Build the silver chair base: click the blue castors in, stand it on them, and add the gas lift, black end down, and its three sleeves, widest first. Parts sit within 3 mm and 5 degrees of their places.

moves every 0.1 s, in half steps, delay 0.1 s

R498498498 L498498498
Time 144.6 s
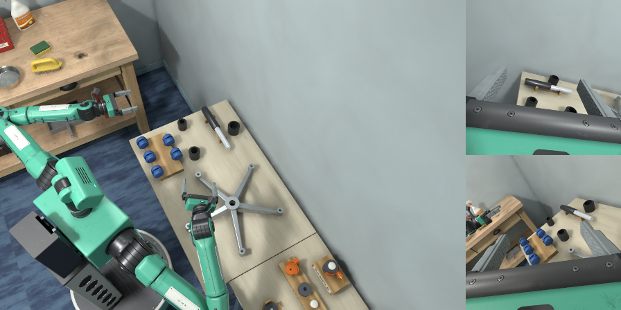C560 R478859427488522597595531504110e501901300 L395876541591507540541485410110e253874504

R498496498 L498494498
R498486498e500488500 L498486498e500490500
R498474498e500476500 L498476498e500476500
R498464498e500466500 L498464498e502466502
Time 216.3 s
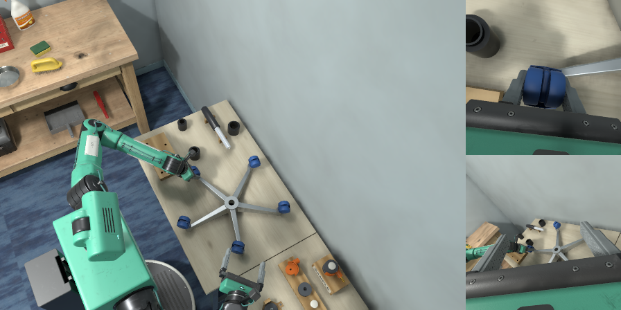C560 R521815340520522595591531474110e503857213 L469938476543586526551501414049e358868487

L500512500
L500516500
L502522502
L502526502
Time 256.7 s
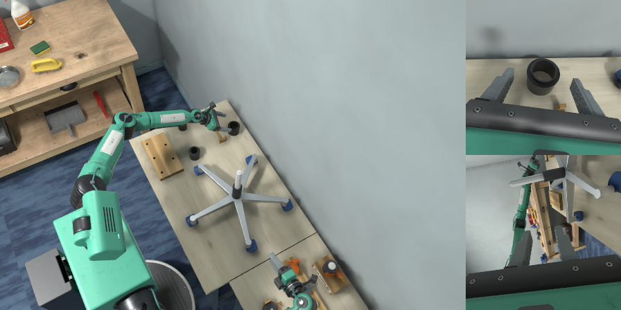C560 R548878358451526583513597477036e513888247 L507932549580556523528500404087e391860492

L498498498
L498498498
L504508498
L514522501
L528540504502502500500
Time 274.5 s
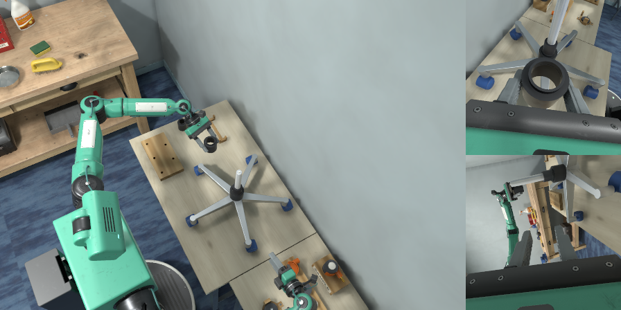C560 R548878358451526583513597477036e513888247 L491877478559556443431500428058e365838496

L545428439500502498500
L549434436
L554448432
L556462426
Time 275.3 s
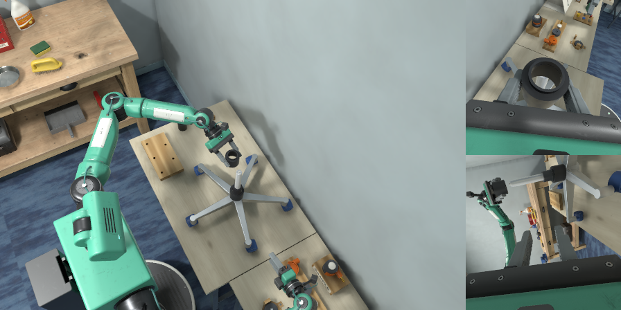C560 R549878358451526583513597477036e514888247 L515858449559556442430500429058e388833497

L507500487e518496497
L498498496e510498499
Le502500500
hold
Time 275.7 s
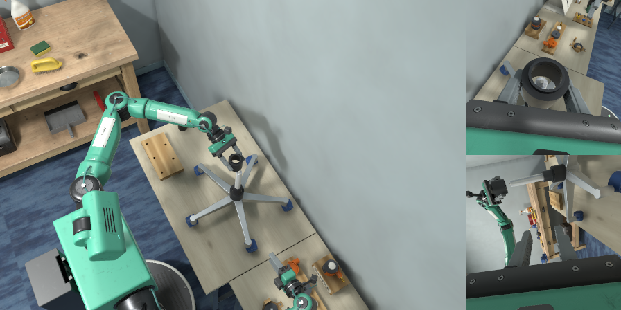C560 R548878358451526583513597477036e513888247 L517858446559556442430501429058e392831496

hold
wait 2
L496498500
L496500502
hold
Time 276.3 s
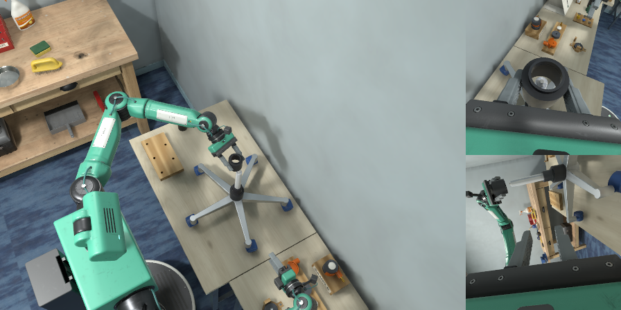C560 R548878358451526583513597477036e514889247 L517858446559556442430501429058e392831496

hold
hold
L507500489
L516506477
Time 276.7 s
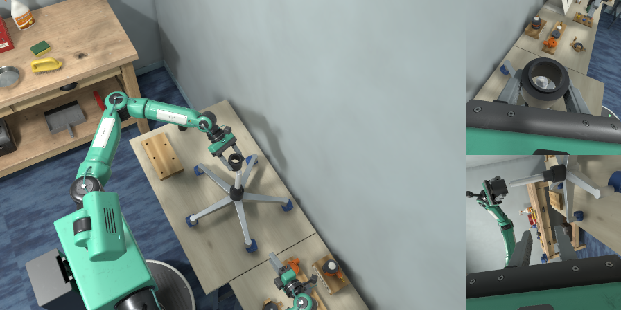C560 R548878358451526583513597477036e514889247 L517859446559556442430501429058e392832496

L518518473500500502500
L518530475
L509542487
L500550496
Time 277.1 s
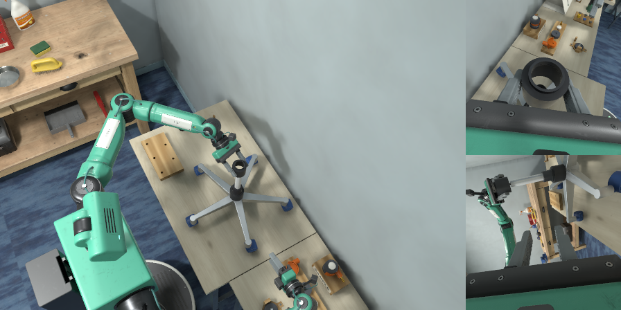C560 R549878358451526583513597477036e514889247 L521864441559556442430500429058e397833496

L496554500
L498554500
L498560500
L498566498
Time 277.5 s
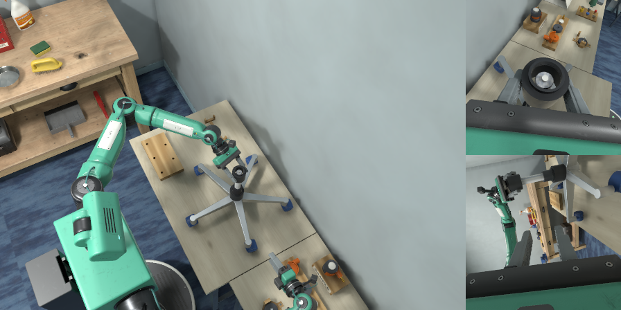C560 R548877358451526583513597477036e514889247 L521877441559556442430500429058e398838495

L498572498
L498574500
L496576500e511534491
L496572500
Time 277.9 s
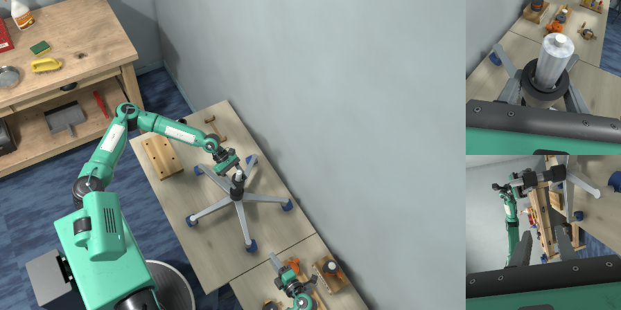C560 R548878358451526583513597477036e514889247 L521893441559556442430500429058e398846494

L498556500
L498538500
L498518500
hold
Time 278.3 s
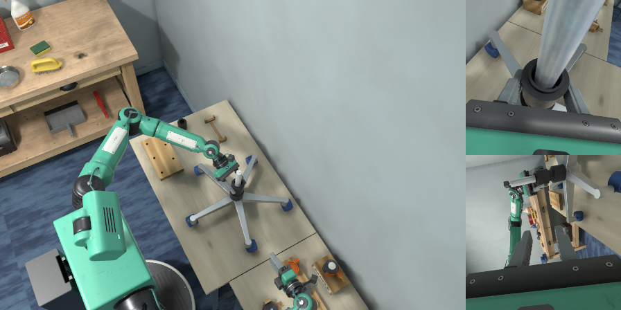C560 R549878358451526583513597477036e513888247 L521905441559556442430500429058e399852493

hold
hold
hold
L498502500
L498508500
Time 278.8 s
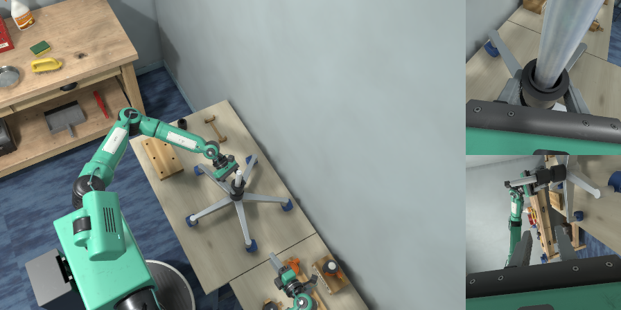C560 R548878358451526583513597477036e513888247 L521905441559556442430500429058e399853492

L498512500
L498512500502500500500
L498512500
L498514500
